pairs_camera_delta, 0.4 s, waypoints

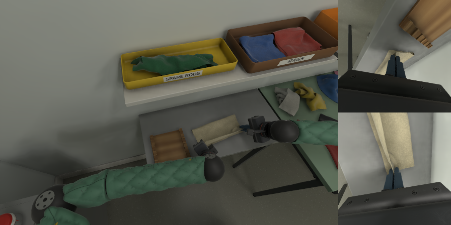R 366 77 788, -29 4 96, -30 -95 -6, 2. L 158 158 740, 8 -13 99, -62 -78 -5, 2. Base. Camera 748, -3 -52 -85

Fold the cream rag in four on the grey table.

R: position x=+2 y=+2 z=-5 rotation rx=+1.2 ry=-1.4 rz=+0.9 grip=-2 | L: position x=-1 y=+2 z=-8 rotation rx=+7.3 ry=+11.1 rz=-3.5 grip=-1 | base forward=+0 left=+0 turn_left=+0.0
